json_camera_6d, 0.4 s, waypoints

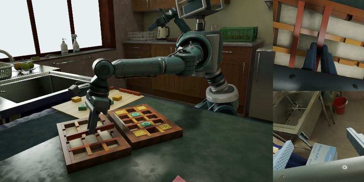R 103 -473 1638, -83 49 26, 18 -19 96, 110. L -152 129 720, -22 96 17, -42 -25 87, 11. Base. Camera 391, -4 -95 -30
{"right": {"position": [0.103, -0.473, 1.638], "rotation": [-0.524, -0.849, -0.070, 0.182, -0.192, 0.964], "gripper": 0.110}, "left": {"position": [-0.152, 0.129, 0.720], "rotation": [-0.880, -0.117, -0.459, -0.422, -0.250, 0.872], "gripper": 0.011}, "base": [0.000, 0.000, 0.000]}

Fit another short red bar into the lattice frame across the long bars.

{"right": {"position": [0.103, -0.473, 1.637], "rotation": [-0.524, -0.849, -0.070, 0.182, -0.192, 0.964], "gripper": 0.110}, "left": {"position": [-0.161, 0.130, 0.716], "rotation": [-0.884, -0.118, -0.453, -0.415, -0.253, 0.874], "gripper": 0.000}, "base": [0.000, 0.000, 0.000]}
